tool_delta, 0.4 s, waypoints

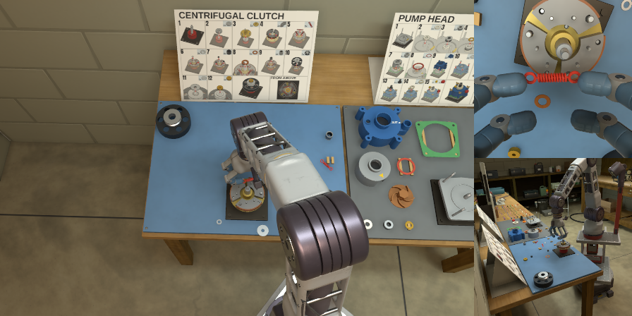R 31 1078 425, 0 100 0, -96 0 -27, 40, tips 18 -28 131, 18 28 130, -18 23 129, -18 -23 129. Base. Camera 1199, 0 92 40, 100 0 0

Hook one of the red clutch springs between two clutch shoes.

R492511542499500500485t500503499i500495498m500500500r500500500 B500500500
